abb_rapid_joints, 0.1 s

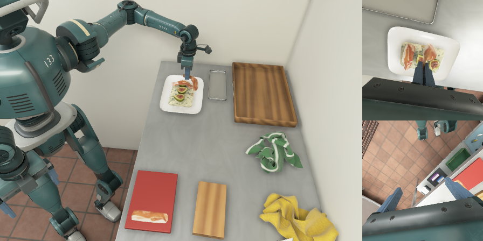R joints 105 53 -88 121 -75 97 -111, 369 -194 243, 0 0 -100, 0 100 0, 110. L joints 99 113 -101 105 -94 87 26, 248 579 120, 1 0 -100, 54 -84 1, 4. Torso joints 443. Base. Camera 867 -230 902, -43 54 -73, 76 64 3
T_ROB_R: MoveAbsJ [104.6,53.1,-88.1,121.3,-75.4,96.9,-110.7], vmax, fine, tool0;
T_ROB_R: g_MoveTo 110.0;
T_ROB_L: MoveAbsJ [98.5,112.5,-100.9,105.2,-93.8,87.3,25.7], vmax, fine, tool0;
T_ROB_L: g_MoveTo 3.6;
Set_torso [443.3];
Set_base [0.0,0.0,0.0];

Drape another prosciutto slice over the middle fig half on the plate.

T_ROB_L: MoveAbsJ [98.6,112.6,-100.9,105.2,-93.7,87.3,25.6], vmax, fine, tool0;
T_ROB_L: g_MoveTo 2.1;
